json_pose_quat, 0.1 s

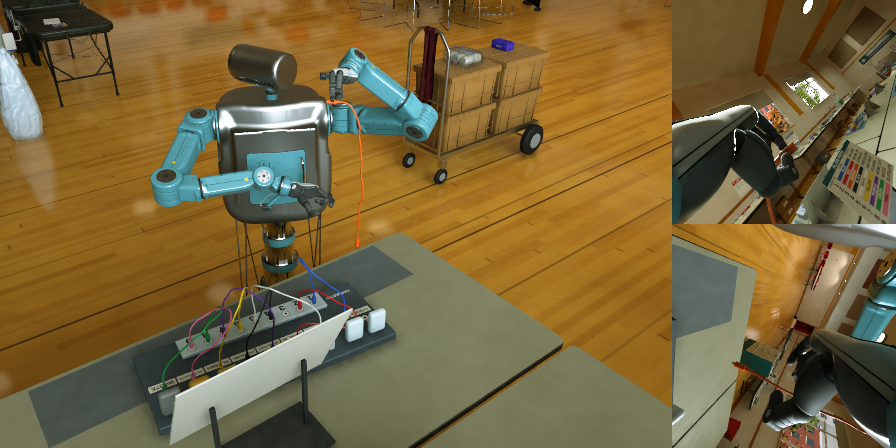R 371 133 311, 69 58 -44, -64 77 0, 29, tips 16 16 107, 16 78 108, 6 44 74. L 414 146 675, 70 -27 -66, -62 24 -75, 1, tips 18 -34 106, 19 -56 108, 7 -45 62. Base. Camera 1916 -101 1244, -84 14 -53, 17 99 0
{"right": {"position": [0.371, 0.133, 0.311], "rotation": [0.499, -0.290, 0.796, 0.181], "gripper": 0.029, "thumb": [0.016, 0.016, 0.107], "index": [0.016, 0.078, 0.108], "middle": [0.006, 0.044, 0.074]}, "left": {"position": [0.414, 0.146, 0.675], "rotation": [0.233, -0.517, 0.751, -0.340], "gripper": 0.001, "thumb": [0.018, -0.034, 0.106], "index": [0.019, -0.056, 0.108], "middle": [0.007, -0.045, 0.062]}, "base": [0.000, 0.000, 0.000]}

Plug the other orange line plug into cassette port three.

{"right": {"gripper": 0.030}, "left": {"gripper": 0.000, "thumb": [0.018, -0.041, 0.103], "index": [0.020, -0.049, 0.104]}}
